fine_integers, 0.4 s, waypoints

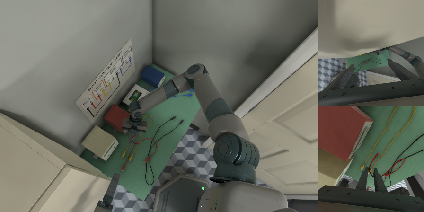R 477 -321 82, 3 45 -89, -99 -9 -8, 20. L 452 -47 480, 7 -65 -76, -21 -75 62, 128. Base. Camera 301 -71 1311, 6 -38 -92, -98 -22 3
47674,-32056,8178,-20438,18340,4035,2040,45173,-4692,47966,24326,-2355,1768,12800,0,0,0

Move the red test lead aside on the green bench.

51278,-27590,5207,-16089,20666,5037,2040,45166,-4705,47964,24315,-2354,1767,12800,-1,0,-2
